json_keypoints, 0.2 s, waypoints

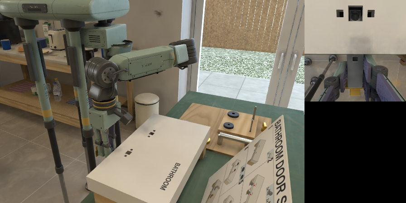R 398 -449 103, -2 0 -100, -15 -99 0, 21. Base. Camera 710 -949 529, -29 86 -42, 95 32 -1
{"arm": {"points": [400.4, -449.3, 223.0, 400.9, -429.1, 103.0, 394.7, -469.9, 103.2]}, "base": [0.0, 0.0, 0.000]}

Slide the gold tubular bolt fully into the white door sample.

{"arm": {"points": [404.7, -450.0, 223.0, 404.4, -435.9, 103.0, 400.1, -464.4, 103.1]}}
